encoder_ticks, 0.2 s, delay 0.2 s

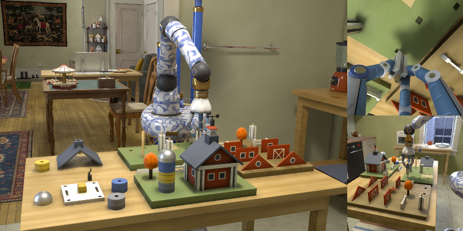R joints -2 31 23 101 -15 50 -86, 504 161 94, 1 1 -100, -46 89 1, 10, tips 0 -27 146, 4 4 146, -5 3 145. Torso joints 512. Base. Camera 2021 96 488, -98 -3 -21, -3 100 2
2026,2406,2314,3192,1879,2620,1074,10,0,-27,146,4,4,146,-5,3,145,512,0,0,2048

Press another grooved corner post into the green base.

2030,2418,2308,3185,1872,2612,1069,34,0,6,127,-30,-17,107,30,-18,108,512,0,0,2048
